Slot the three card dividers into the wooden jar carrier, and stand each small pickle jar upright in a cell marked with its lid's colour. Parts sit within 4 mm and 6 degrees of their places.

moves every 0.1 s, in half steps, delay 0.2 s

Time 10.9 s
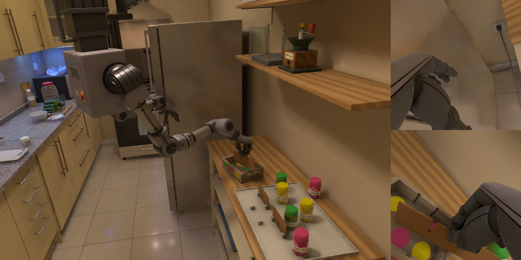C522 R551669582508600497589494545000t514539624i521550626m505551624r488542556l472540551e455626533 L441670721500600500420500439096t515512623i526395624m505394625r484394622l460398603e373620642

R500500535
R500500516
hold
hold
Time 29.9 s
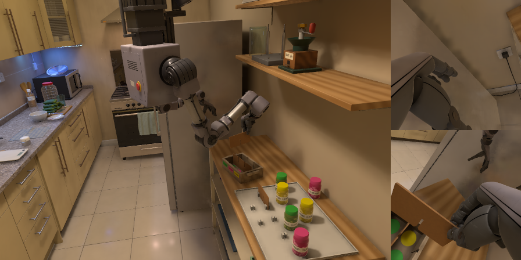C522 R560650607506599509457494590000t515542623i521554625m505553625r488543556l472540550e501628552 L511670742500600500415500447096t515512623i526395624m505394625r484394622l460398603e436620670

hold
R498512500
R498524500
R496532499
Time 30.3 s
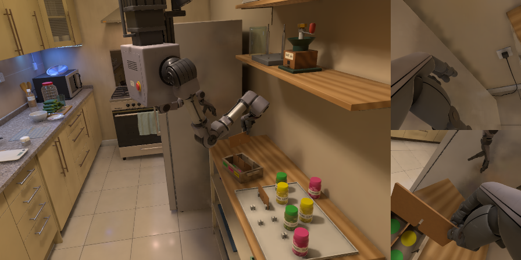C522 R560650607506599509457494590000t515542623i521554625m505553625r488543556l472540550e501628552 L511670742500600500415500447096t515512623i526395624m505394625r484394622l460398603e436620670

R498534499
R496544499
R496552499t507536479
R494546499
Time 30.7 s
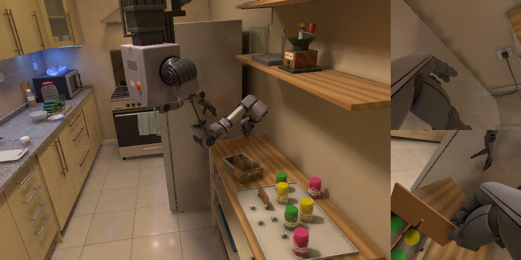C522 R559657607506599509457494590000t515542623i521554625m505553625r488543556l472540550e500629551 L511670742500600500415500447096t515512623i526395624m505394625r484394622l460398603e436620670

R496534499
R498516500
hold
hold
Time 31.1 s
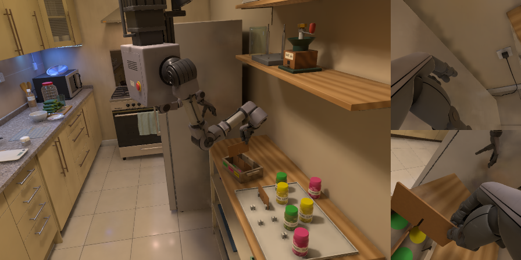C522 R558665607506599509457494590000t516542624i521554625m505552625r488543556l472540550e497630550 L511670742500600500415500447096t515512623i526395624m505394625r484394622l460398603e436620670

R500500500500498500500
hold
hold
R502504500500498502500
R504510499503494503500
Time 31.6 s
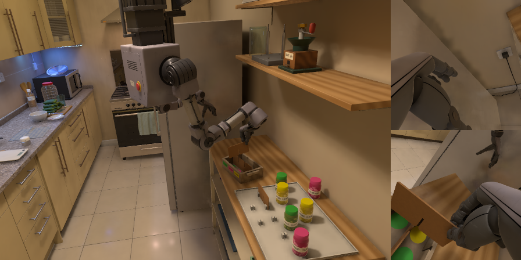C522 R558666607506599509456494590000t516542624i521554625m505552625r488543556l472540550e497630550 L511670742500600500415500447096t515512623i526395624m505394625r484394622l460398603e436620670

R504512499503492503500
R504514499503492503500
R502520500501494504500
R500526498
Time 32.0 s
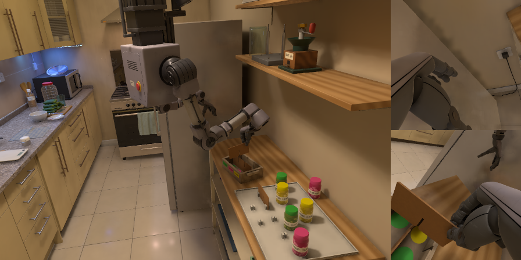C522 R559667607503599511453492588000t516542624i521554625m505552625r488543556l472540550e499629549 L511670742500600500415500447096t515512623i526395624m505394625r484394622l460398603e436620670

R496526499
R493524498
R493518498
R495512497
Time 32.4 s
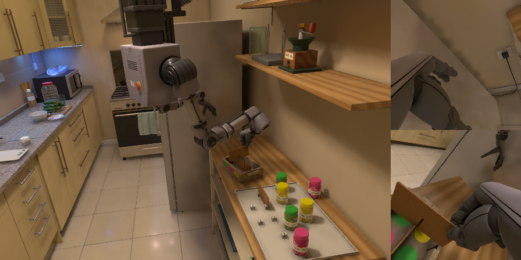C522 R558672607502599511451491587000t516542624i521554625m505552625r488543556l472540550e501629548 L511670742500600500415500447096t515512623i526395624m505394625r484394622l460398603e436620670

R500512500499500504500
R504516501498500507500
R507520502496500509500
R507520502496500509500
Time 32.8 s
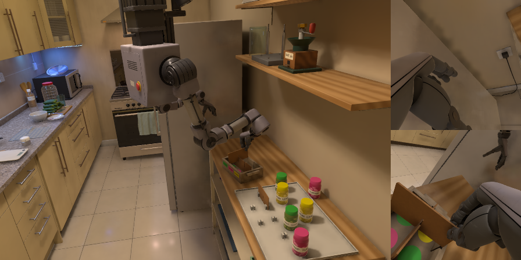C522 R558675607500599511451491587000t516542624i521554625m505552625r488543556l472540550e500629548 L511670742500600500415500447096t515512623i526395624m505394625r484394622l460398603e436620670

R505512503
R502504501499500502500
hold
hold
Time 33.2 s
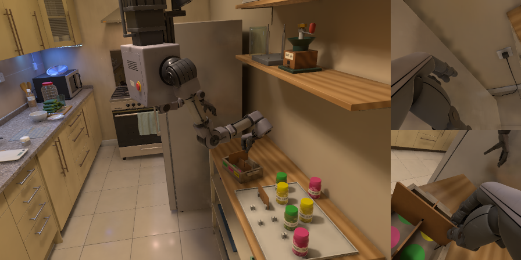C522 R559679607495600509451490587000t516542624i521554625m505552625r488543556l472540550e504628549 L511670742500600500415500447096t515512623i526395624m505394625r484394622l460398603e436620670

R500514500
R500530500500500502500
R502538500499500504500
R502538501
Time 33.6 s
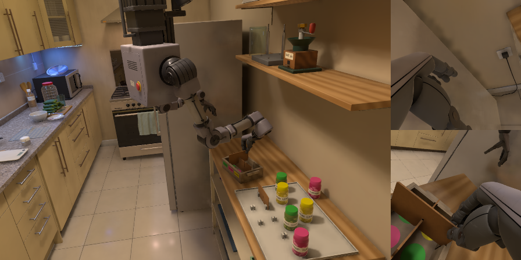C522 R559681607494600508451490587000t516542624i521554625m505552625r488543556l472540550e504628550 L511670742500600500415500447096t515512623i526395624m505394625r484394622l460398603e436620670

R502530500
R500522500
hold
R500506500
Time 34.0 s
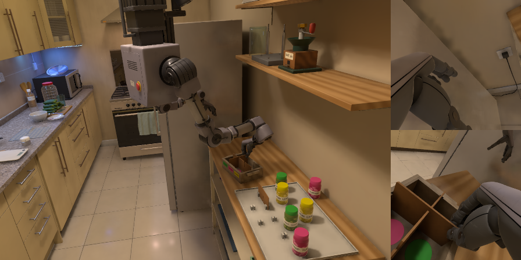C522 R559688607493599508452490587000t516542624i521554625m505552625r488543556l472540550e507627550 L511670742500600500415500447096t515512623i526395624m505394625r484394622l460398603e436620670

hold
hold
R500502500t504527487i499484493m500486492
R500500500t501508497i500495498m500496498
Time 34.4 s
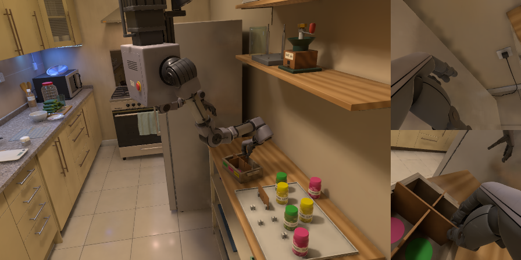C522 R559688607493599508451489587000t516542624i521553625m505552624r488543556l472540550e507627550 L511670742500600500415500447096t515512623i526395624m505394625r484394622l460398603e436620670

Rt500499500i500501500m500501500
hold
R500500500i500501500m500501500
Rt500500499i500501500m500501500
